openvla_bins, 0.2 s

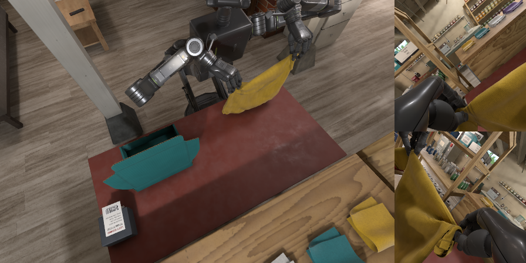R 146 -190 841, 32 59 74, 81 24 -54, 0, tips 24 57 119, 21 72 125, 6 42 122, -12 55 122, -27 57 110. L 422 -324 864, 16 71 68, -32 -62 72, 0, tips 14 -37 125, 22 -50 126, 2 -49 127, -12 -47 122, -27 -49 110. Base. Camera 932, -5 -48 -88

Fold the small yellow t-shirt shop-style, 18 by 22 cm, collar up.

135 146 135 128 128 129 0 128 128 128 128 128 128 128 128 128 128 128 128 128 128 128 136 149 135 130 127 128 0 128 128 128 128 128 128 128 128 128 128 128 128 128 128 128 128 128 128
